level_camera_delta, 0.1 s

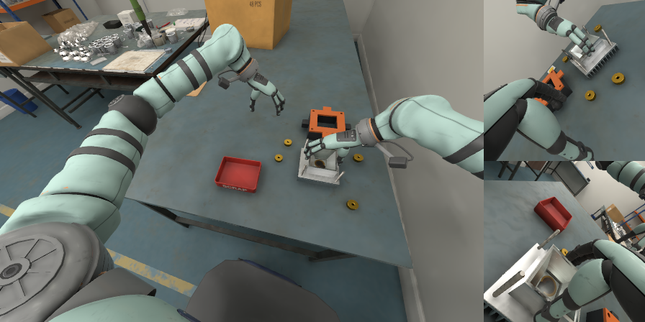R 191 409 267, -12 99 3, -95 -13 29, 74, tips 12 -6 104, 18 80 105, 3 80 105. L 39 349 430, 0 100 0, -96 0 28, 73, tips 12 4 104, 18 -82 105, 3 -82 105. Base. Camera 465, -9 82 56, 99 11 0

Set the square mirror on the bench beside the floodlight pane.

R500490500500500500485t500517503i500487501m500490500 L505500494500500500501t500500500i500499500m500500500 B500500500
